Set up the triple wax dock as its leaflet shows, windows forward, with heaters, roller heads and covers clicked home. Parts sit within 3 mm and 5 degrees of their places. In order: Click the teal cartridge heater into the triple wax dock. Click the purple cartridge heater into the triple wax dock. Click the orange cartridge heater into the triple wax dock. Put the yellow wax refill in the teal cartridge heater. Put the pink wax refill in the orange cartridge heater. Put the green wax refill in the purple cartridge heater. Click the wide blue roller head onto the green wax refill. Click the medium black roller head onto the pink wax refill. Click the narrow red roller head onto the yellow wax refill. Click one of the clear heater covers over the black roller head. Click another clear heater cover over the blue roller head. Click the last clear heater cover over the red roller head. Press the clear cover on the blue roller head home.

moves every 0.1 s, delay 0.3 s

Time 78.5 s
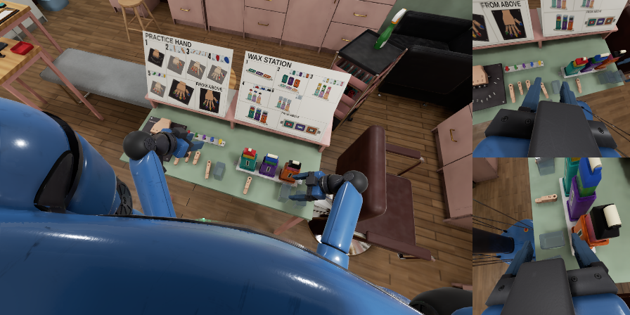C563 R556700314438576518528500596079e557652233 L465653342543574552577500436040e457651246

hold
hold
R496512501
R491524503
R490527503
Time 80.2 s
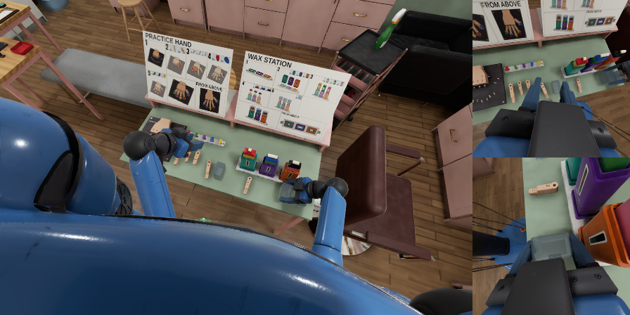C563 R551714315439577518528500596069e557652232 L465653342543574552577500436040e457651245

R503442512500522501500
R504447514500525501500
R504454515500526501500
R505461516500527501500
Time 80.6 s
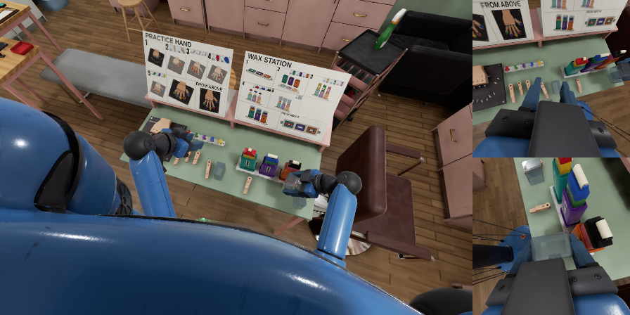C563 R552690318444577529545499589069e555652227 L465653342543574552577500436040e457651246

R506468515500527500500
R506474515501527500500
R506479515501527500500
R506484514500527500500
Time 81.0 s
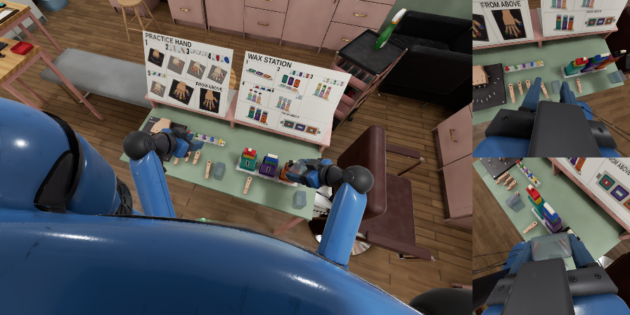C563 R554670324459577549576500564069e554652225 L465653342543574552577500436040e457651245

R506488514500527500500
R507494513500527500500
R507501512500527500500
R506510511501526500500
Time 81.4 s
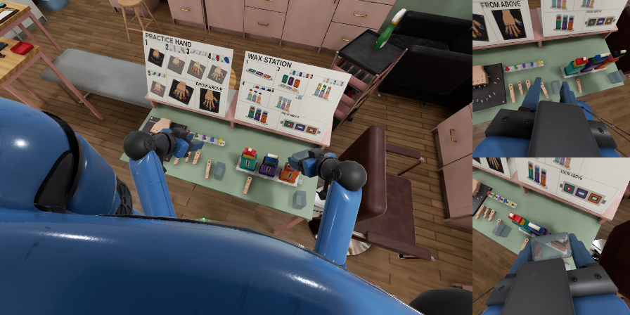C563 R557660331483577561596500528069e555652226 L465653342543574552577500436040e457651246

R506519509501524500500
R504525506500517500500
R502525503500509500500
R501516500
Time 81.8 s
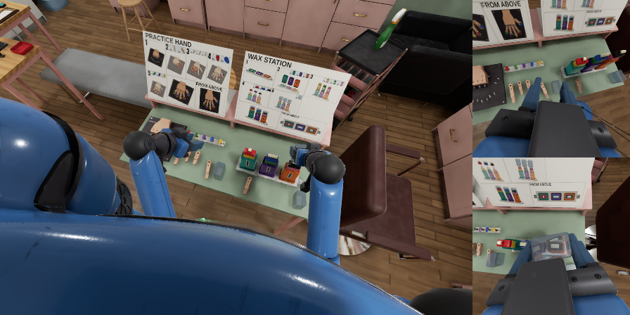C563 R560661337509577564599500486069e555652228 L465653342543574552577500436040e457651245

hold
hold
hold
hold
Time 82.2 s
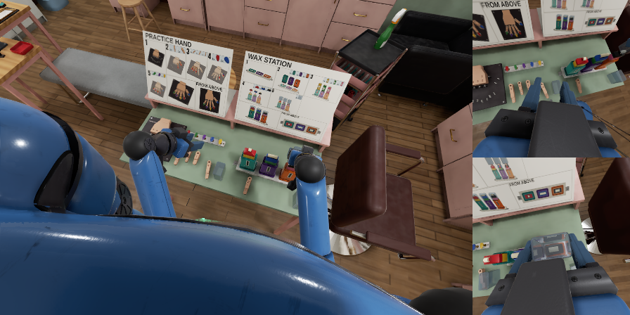C563 R561670338520576561595500470069e556652227 L465653342543574552577500436040e457651245

hold
hold
R499499501
hold
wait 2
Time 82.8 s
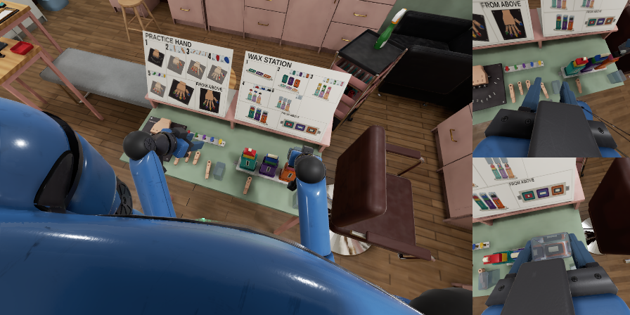C563 R561670338520576561595500470069e556652227 L465653342543574552577500436040e457651245

R500506499500500501500
R500513498
R500521498
R500527499
R500526500
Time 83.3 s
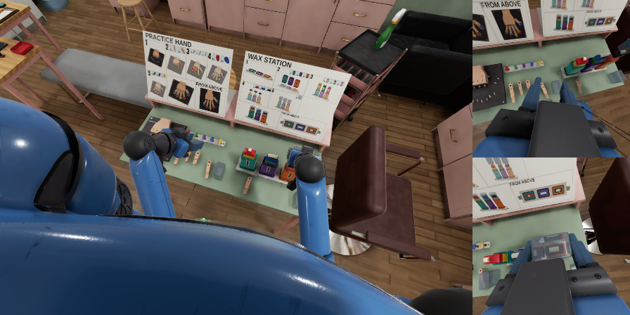C563 R561671339519577561595500470069e556652227 L465653342543574552577500436040e457651245

R500520500
R500515499
R500512499
R500510499
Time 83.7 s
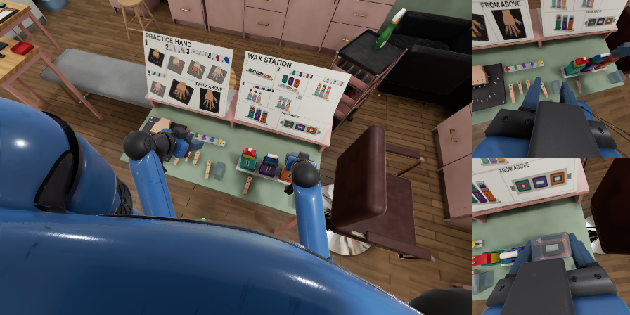C563 R561682338519577561595500470069e556652224 L465653342543574552577500436040e457651246

R500510499
R500511499499500500500
R500513499
R500513500
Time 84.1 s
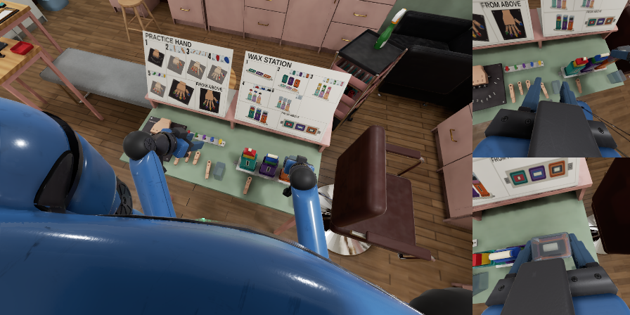C563 R561687338519577562595501470069e556652223 L465653342543574552577500436040e457651245

hold
R501507500
R501502500
R501500500
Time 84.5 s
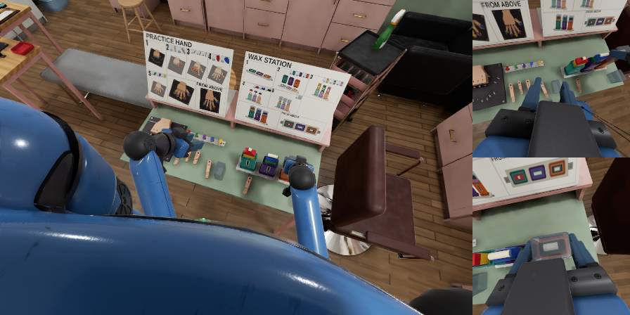C563 R561688339519576562595500470069e556652224 L465653343543574552577500436040e457651246

hold
hold
R500500500501500500514
hold
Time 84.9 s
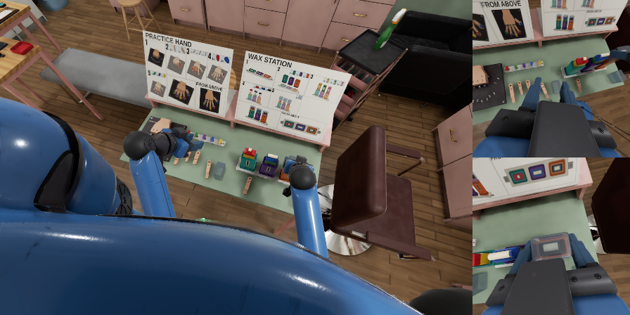C563 R561688338519577561595500470069e556652223 L465653342543574552577500436040e457651245

hold
hold
hold
hold
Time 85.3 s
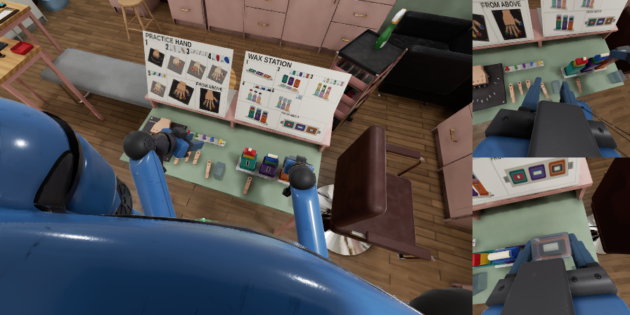C563 R561688338519577561595500470069e556652224 L465653342543574552577500436040e457651246

R500497499
R498484494
R497473486500499500485
R500480473500496500500
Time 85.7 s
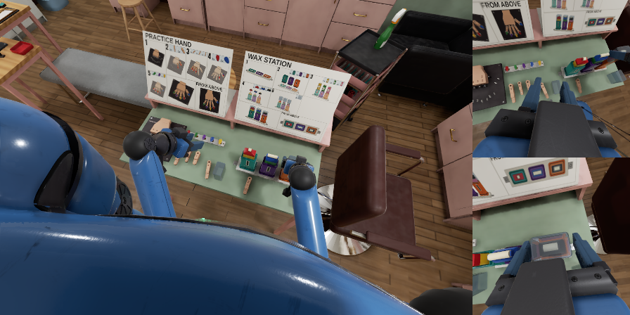C563 R561688338519577561595500470083e556652223 L465653342543574552577500436040e457651246

R505495462500494500500
R510516457500495500500
R513533457500496500500
R514541458500495500500
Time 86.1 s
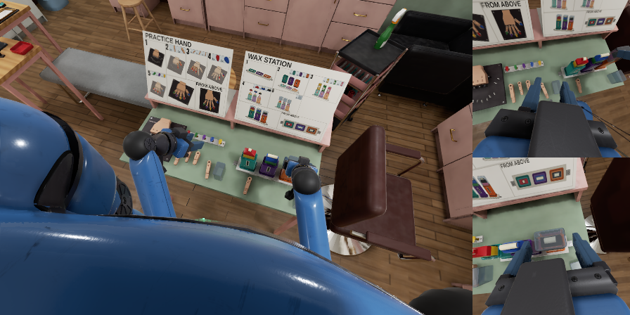C563 R560680331518577562596500473081e556652217 L465653342543574552577500436040e457651245

R513540462500495500500
R509535474500496500500
R505528487500496500500
R503516495
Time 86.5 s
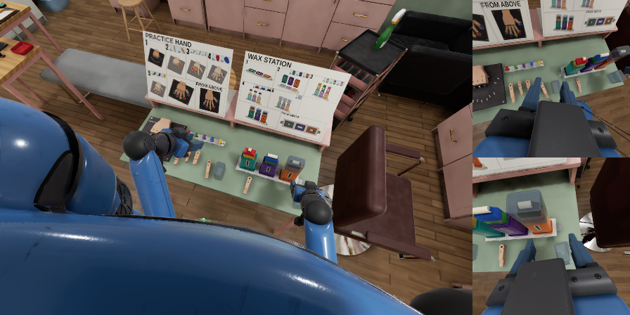C563 R565692313512577563598500480068e554646196 L465653342543574552577500436040e457651246

hold
hold
R500500500
R500502501
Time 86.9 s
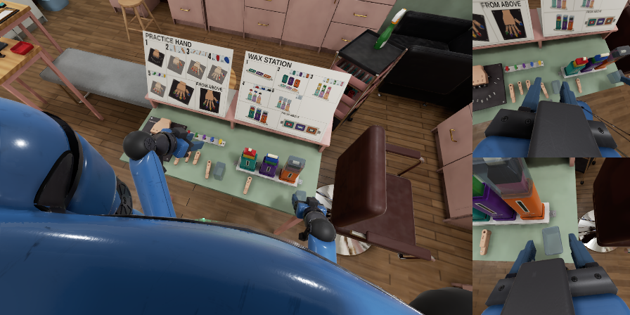C563 R568704305509577564599500486068e548644191 L465653342543574552577500436040e457651246

R501513505
R501524509
R502527511
R502525509500500500460
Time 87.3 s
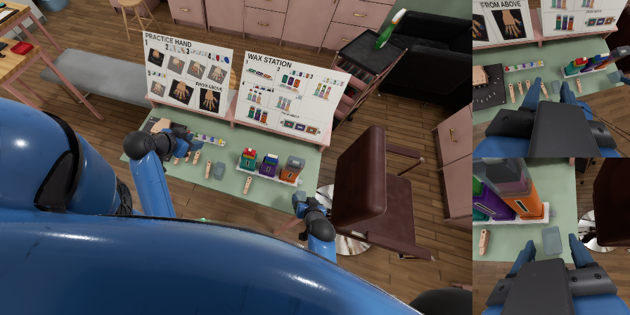C563 R568704305509577563599500486068e548644191 L465653342543574552577500436040e457651246

R501515505500500500460
R500504501500500500460
hold
R500499499500500500460
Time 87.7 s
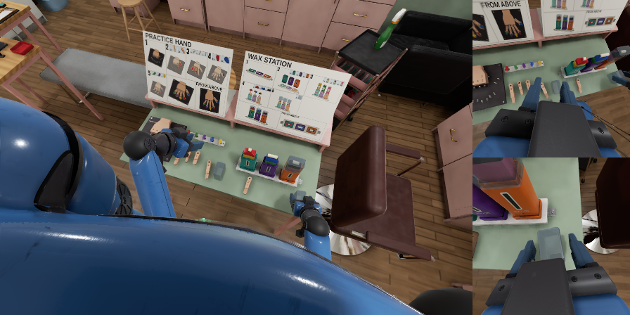C563 R569716309509577563599500486068e549647197 L465653342543574552577500436040e457651245

R500500500500500500460
R500500501500500500490
R500500500500500500490
R500497500500500500490
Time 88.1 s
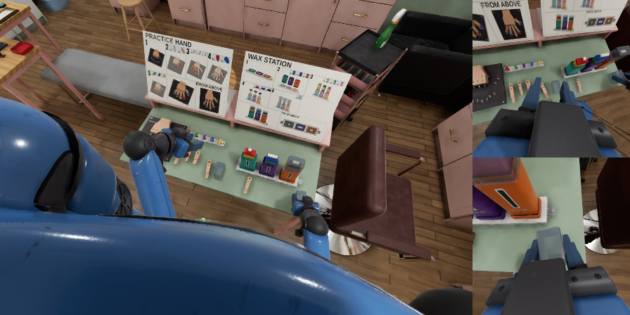C563 R569717310509577563599500486045e550647198 L465653342543574552577500436040e457651246

R500485500
R500470500500499500500
R499456500500497500500
R498447501500495500500
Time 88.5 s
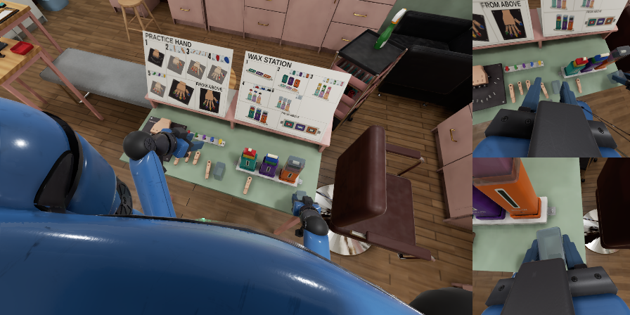C563 R569716310509577563599500486045e550647197 L465653342543574552577500436040e457651245

R496444504500492500500
R494444507500488500500
R489446512500483500500
R483451517500478500500
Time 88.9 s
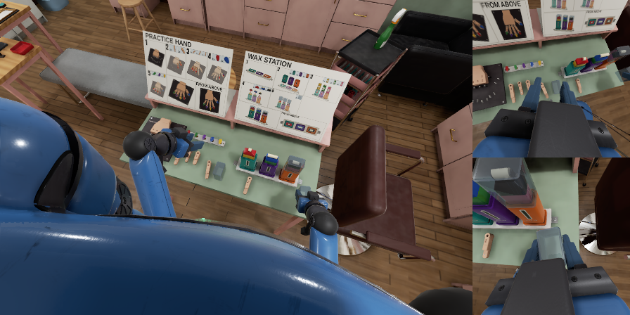C563 R569698310506577564599500490045e548646195 L465653342543574552577500436040e457651246

R479462523500475500500
R476474527500474500500
R473484530500473501500
R471490531500473501500
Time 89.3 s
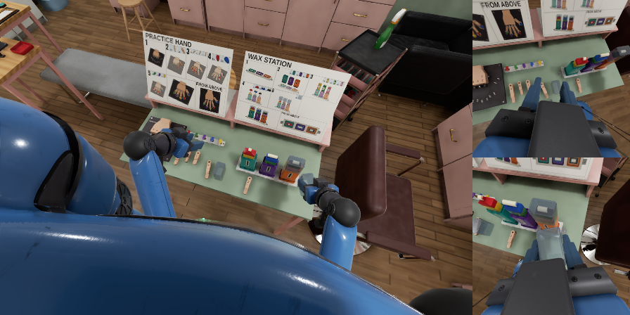C563 R564674315491577563599500515045e548648203 L465653342543574552577500436040e457651246

R471495530500474500500
R472498529500474500500
R474501527500474501500
R476503525500474501500
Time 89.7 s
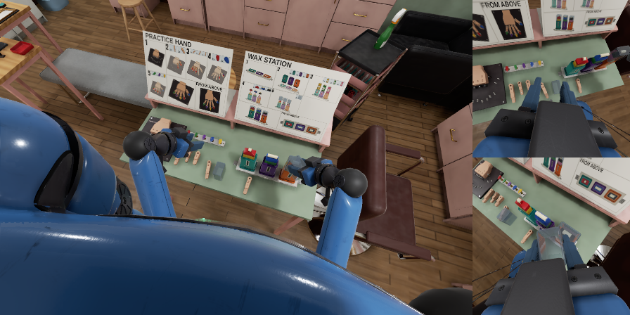C563 R552666327466577554585500553045e554652223 L465653342543574552577500436040e457651245

R479504521500475500500
R483505516500476500500
R489507510501481500500
R495508504501488500500
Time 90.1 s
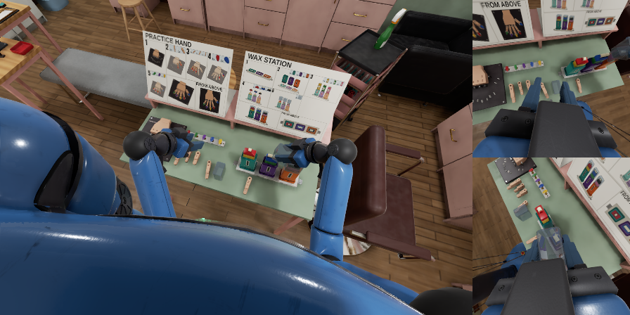C563 R540667339447577537557500582045e558651244 L465653342543574552577500436040e457651245

R498505500500494500500
hold
hold
hold
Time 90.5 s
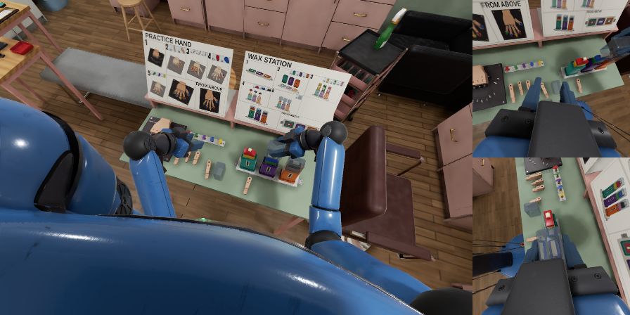C563 R535670344439577520531500595045e560648256 L465653342543574552577500436040e457651245

hold
hold
R500506500500501500500
R500513500
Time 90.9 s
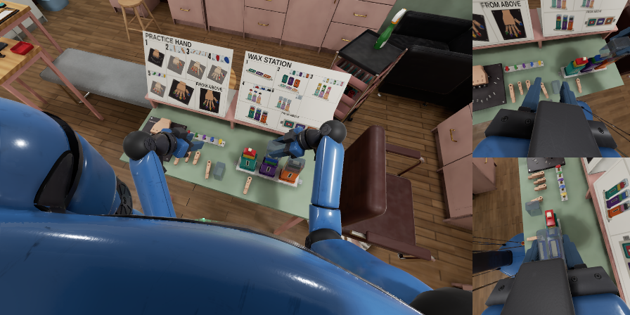C563 R535670344439577519530500595045e560648257 L465653342543574552577500436040e457651246

R500521500
R500526500
R500525500
R500520500
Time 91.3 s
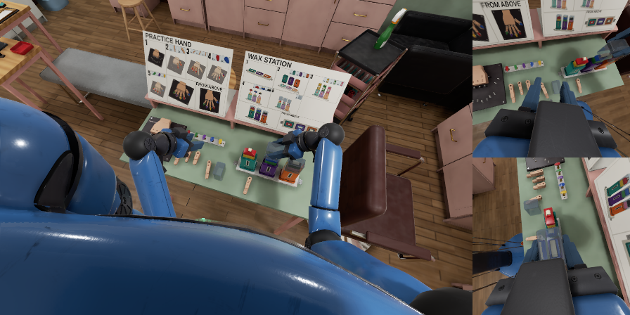C563 R535674344439577520531500595045e559648256 L465653342543574552577500436040e457651245

R500515500
R500511500
R500510500
R500511499
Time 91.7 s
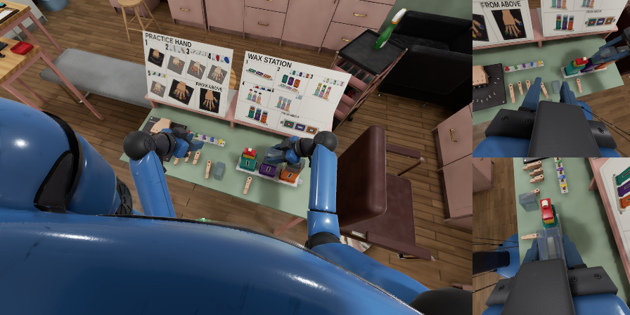C563 R534685344439577520531500595045e559649254 L465653342543574552577500436040e457651245

R500511499
R500514499
R500514500
R500513500
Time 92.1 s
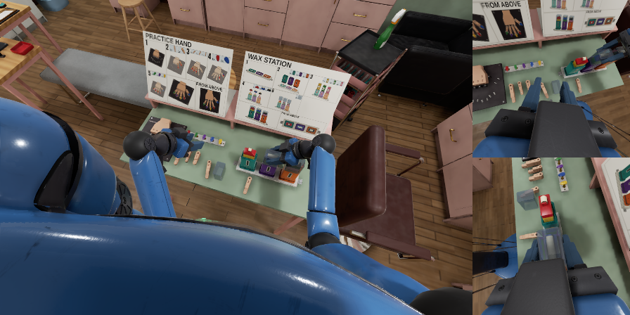C563 R535688345439576520531499595045e559649254 L465653342543574552577500436040e457651246

R500508500
R500502500
R500501500
hold
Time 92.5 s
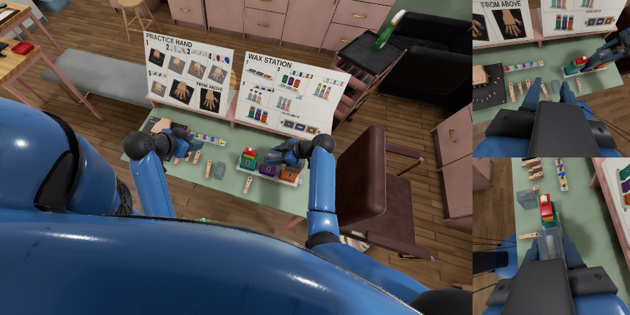C563 R535688345439577520531499595045e560649255 L465653343543574552577500436040e457651247

hold
R500499500500500500500
hold
hold
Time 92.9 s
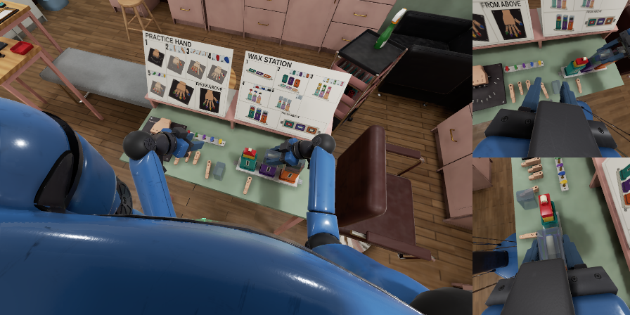C563 R535688344439577520531500595045e559649254 L465653342543574552577500436040e457651246

hold
R500499500500500500514 L503513497496497503500
R501497499 L506528495492493506528
R506486498500501501500 L511542494491490506500
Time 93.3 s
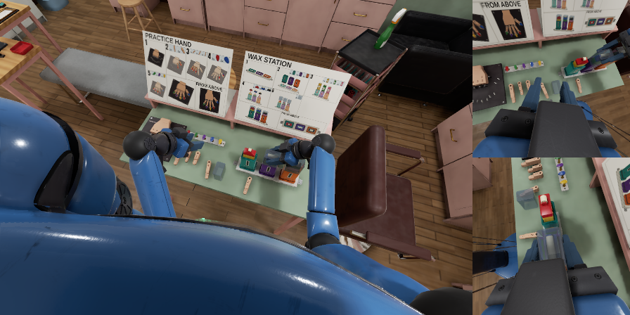C563 R534688344439577520531500595045e559649253 L465653342543574552577500436040e457651245

R512472496500504501500 L515551494493488505500
R521461490500510500500 L516555493497488503500
R528459484500517500500 L516555493500489501500
R534464478500521501500 L517555495503489499500
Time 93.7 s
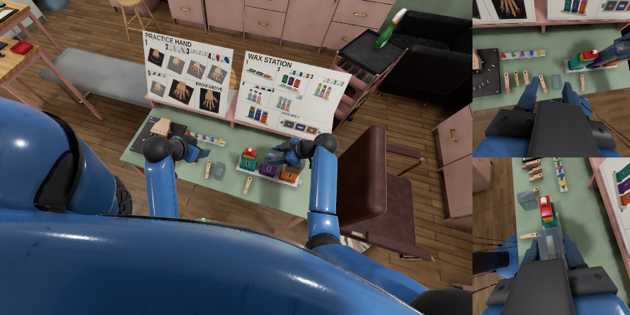C563 R536684343439576521532500595055e559649253 L469668340531583547584499446057e455650240

R538472473500523501500 L516553497505489497500
R541478469500523501500 L513543499507491497500
R542483466500523501500 L509530501508494497500
R543486465500522500500 L505515500
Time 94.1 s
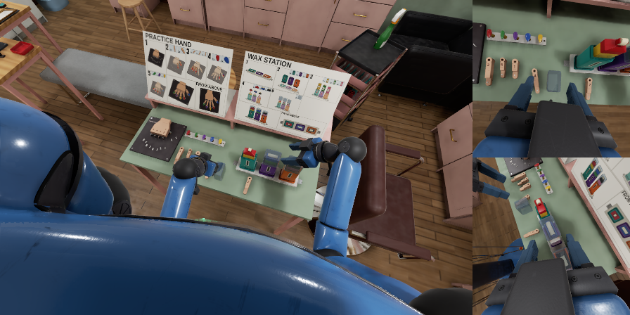C563 R550667336446576537556499583059e560651245 L476693339521582552592500462068e447647231

R543487464500522500500 L502504500502499499500
R544488463500523500500
R543489464500524500500
R539491467500525501500
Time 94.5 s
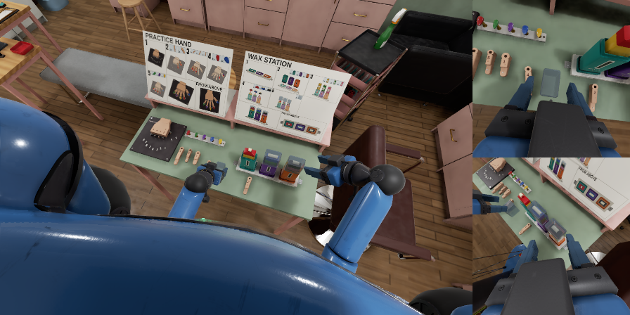C563 R569659321462575554581500559059e556652230 L479704339520577561595500469068e441646229

R535493472500524500500
R525496481500520500500
R514498490500515500500
R506500495500508499500
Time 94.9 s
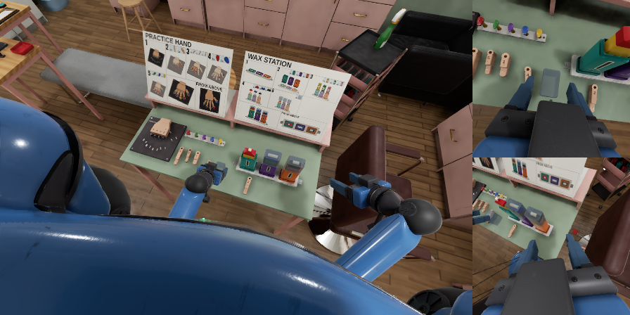C563 R587654306483574565597500525059e548652221 L479704339520577561595500469068e441646229

hold
R501501500
hold
hold
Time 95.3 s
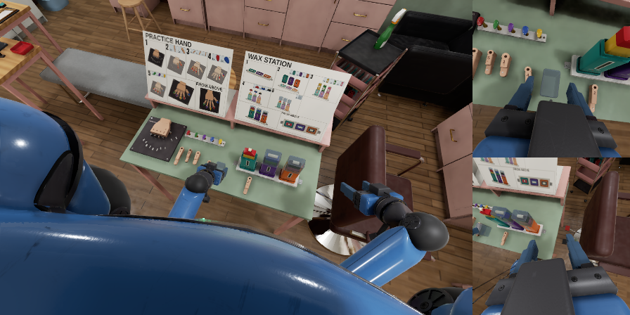C563 R592653302495574567600500507059e543651218 L480704339520577561595500469068e441646229

hold
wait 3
L501513504
L502525509
L503528511
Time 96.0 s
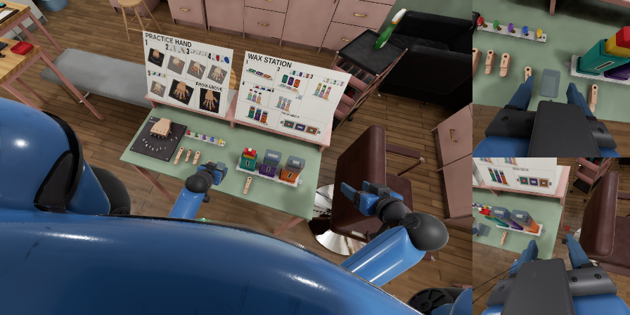C563 R593654302495574567600500507059e543651218 L480704339520577561595500469068e441646229

R500500500 L503525509500500500460
L502515505500500500460
L501504501500500500460
hold
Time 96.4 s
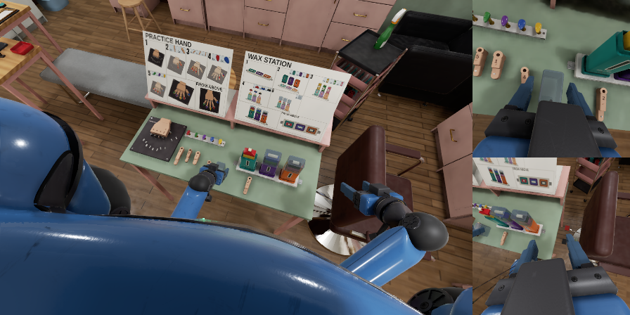C563 R593654302495574567600500507059e543651218 L480714343520577561595500469068e443647233

L500499499500500500460
L499500499500500500460
L500497500500501500490
L503484501500504500490
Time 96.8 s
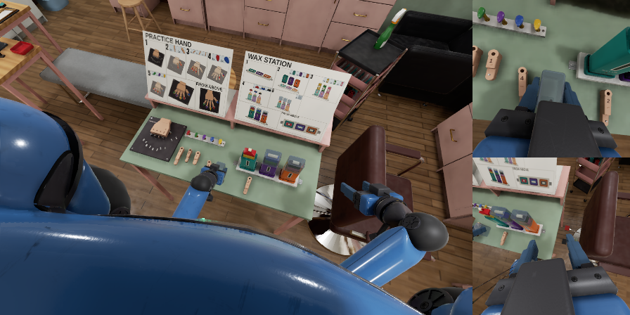C563 R593654302495574567600500507059e543651218 L481716343520577561595500469045e444648235

L507469502500510500490
L513457503500518500500
L519450504500524500500
L523449505500526500500
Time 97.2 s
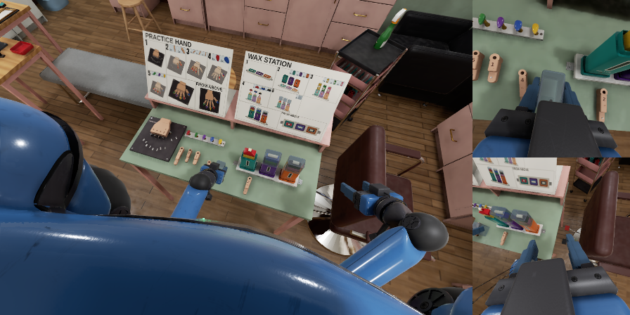C563 R593654301495574567600500507059e543651218 L482711343523577560593500464045e444648234

L524452505499527499500
L524455505499528499500
L523458505500528500500
R500500500 L523461505500527500500
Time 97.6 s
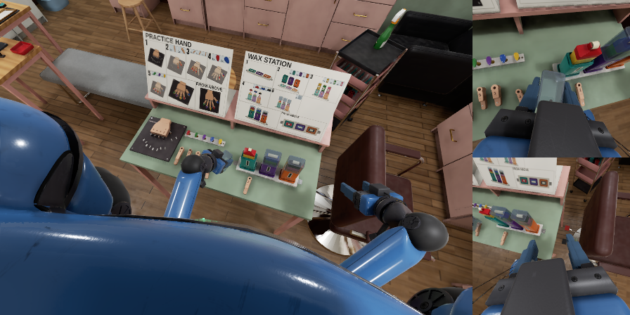C563 R593654302495574567600500507059e543651218 L490690345542577548575500434045e447649238

L523464505500527500500
L523467504500528500500
L523471504499528500500
L522478504499527500500
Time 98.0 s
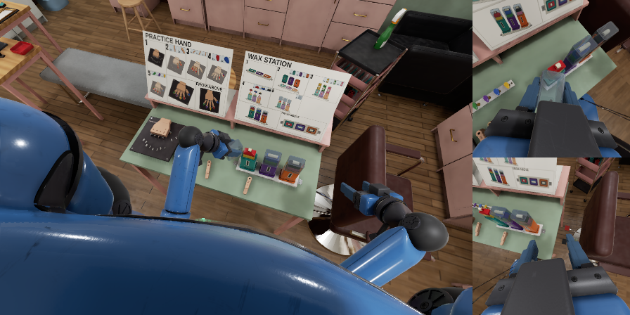C563 R593654302495574567600500507059e543651218 L500672347558577527541500409045e452652254

L520486504499527500500
L518499503500527500500
L516512502500525500500
L510522501500515500500
